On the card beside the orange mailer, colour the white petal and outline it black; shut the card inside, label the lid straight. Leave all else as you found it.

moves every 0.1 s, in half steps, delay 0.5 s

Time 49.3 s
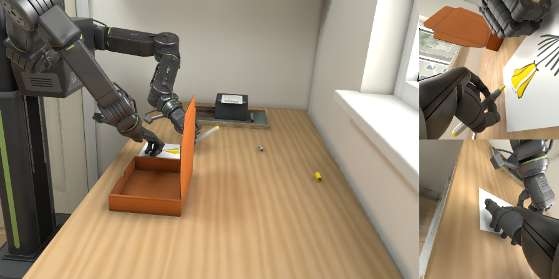C521 R457610501502600501555498583000t554580567i519567589m504571593r489566589l473558576e409507459 L493605520556582492472528592003t515473590i515452592m506462553r491464547l482465543e461547615

L451506504
L454506504
L459506504e498506496
L473506503e498504496
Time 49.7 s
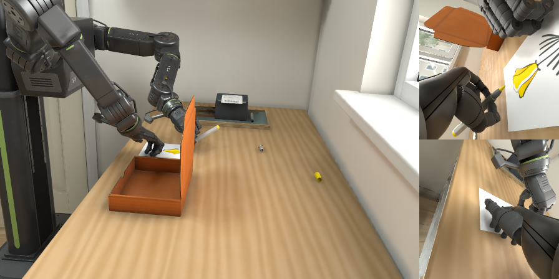C521 R457610501502600501555498583000t554580567i519567589m504571593r489566589l473558576e409507459 L492605520557582492472528592003t515473590i515452592m506462553r491464547l482465543e461548616

Rm500506504 L486508501e498504496
L496508502e500502497
L499508501e500504500
L499504504
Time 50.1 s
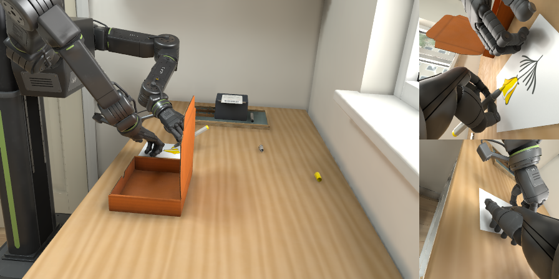C521 R457610501502600501555498583000t554580567i519567589m504571593r489566589l473558576e409507458 L483606521557582492472528592003t515473590i515452592m506462553r491464547l482465543e461550616

L500502506
L502500507
L506500505
L510500504
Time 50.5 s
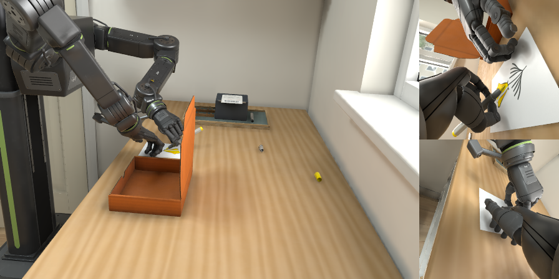C521 R457610501502600501555498583000t554580567i519567589m504571593r489566589l473558576e409507458 L481608521557582492472528592003t515473590i515452592m506462553r491464547l482465543e461550616

L516500503
L517500505
L516498503
L517498502
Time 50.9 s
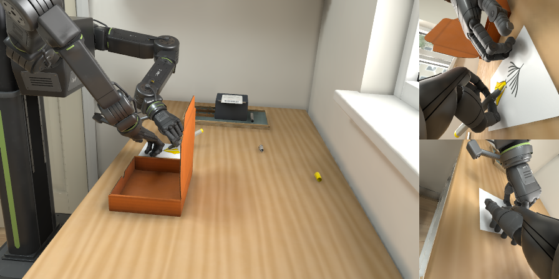C521 R457610501502600501555498583000t554580567i519567589m504571593r489566589l473558576e409507458 L481608522556582492472528592003t515473590i515452592m506462553r491464547l482465543e461551616

L518498500
L518500500
L516500500
Rm501506505 L517500502
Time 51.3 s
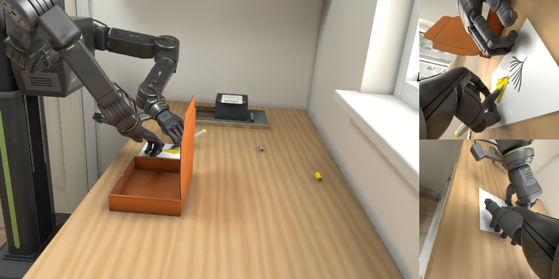C521 R457610501502600501555498583000t554580567i519567589m504571593r489566589l473558576e409507458 L484608522556582492472528592003t515473590i515452592m506462553r491464547l482465543e461551617

L516500503
L516498506
L513498506
Rm500506504 L509498505
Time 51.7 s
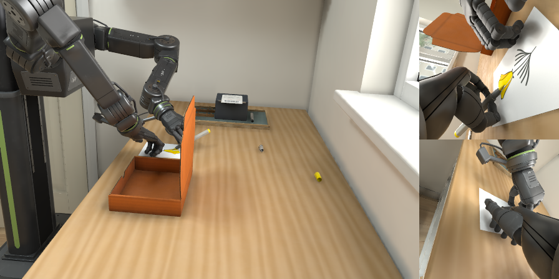C521 R457610501502600501555498583000t554580567i519567589m504571593r489566589l473558576e409507458 L487608522556582492472528592003t515473590i515452592m506462553r491464547l482465543e461550617

L506500502
L504500498
L504500496
Rm499506504 L504500490t500491495e499494486
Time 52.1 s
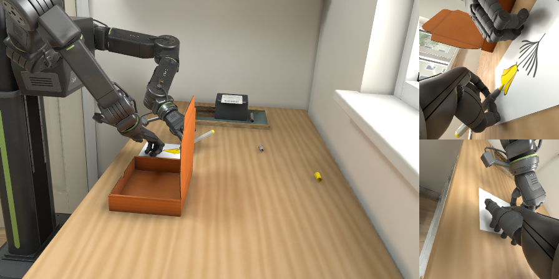C521 R457610501502600501555498583000t554580567i519567589m505571593r489566589l473558576e409507458 L490608523557582492472528592003t515473590i515452592m506462553r491464547l482465543e461550618

L505498486
L503498487
L499498492
L498494496
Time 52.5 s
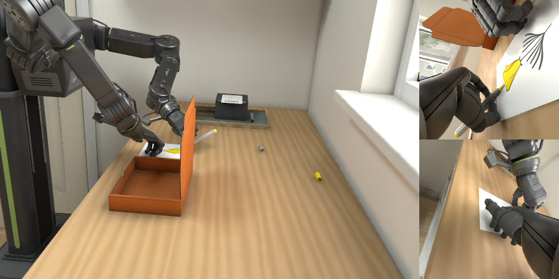C521 R457610501502600501555498583000t554580567i519567589m504571593r489566589l473558576e409507458 L491608523556582492472528592003t515473590i515452592m506462553r491464547l482465543e461550618

Rm500506504 L500490500
L504484504
L509484505
L507488507
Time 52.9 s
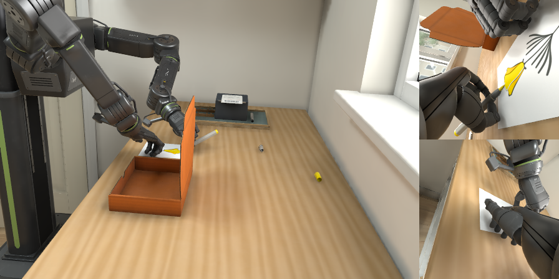C521 R457610501502600501555498583000t554580567i519567589m504571593r489566589l473558576e409507458 L492608520556582492472528592003t515473590i515452592m506462553r491464547l482465543e461550615

L504494504
hold
hold
hold
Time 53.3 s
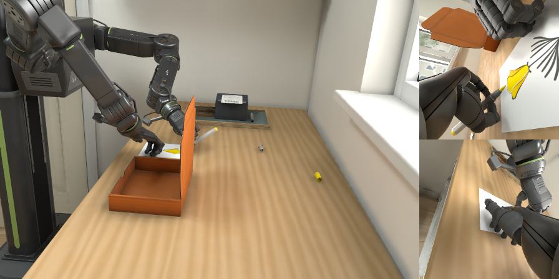C521 R457610501502600501555498583000t554580567i519567589m504571593r489566589l473558576e409507458 L492606520557582492472528592003t515473590i515452592m506462553r491464547l482465543e461548615

L483502501
L466504505
L454504507
L451504507e500502503
